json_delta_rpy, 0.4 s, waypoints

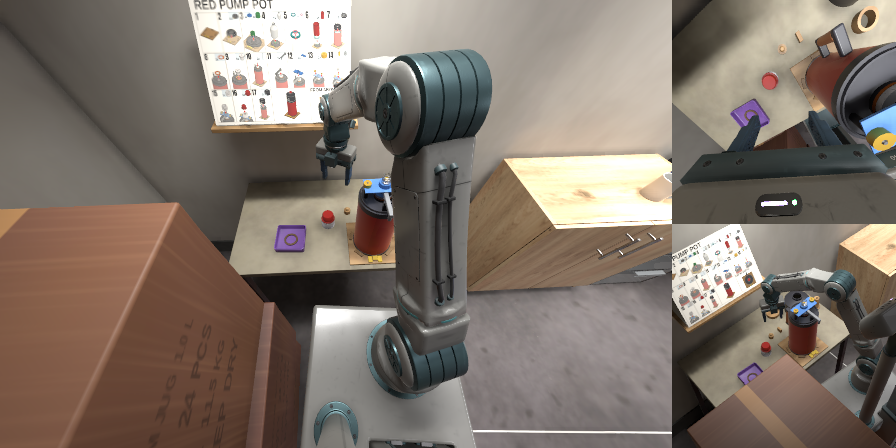R 546 174 1006, 0 0 -100, -38 -93 0, 69. Base. Head 2 54. Camera -3 153 1512, 58 2 -81, 4 -100 0

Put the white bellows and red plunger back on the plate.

{"arm": {"position": {"x": 14.3, "y": 15.4, "z": -95.8}, "rotation": {"roll": 0.2, "pitch": -0.2, "yaw": 15.6}, "grip": 0.70}}
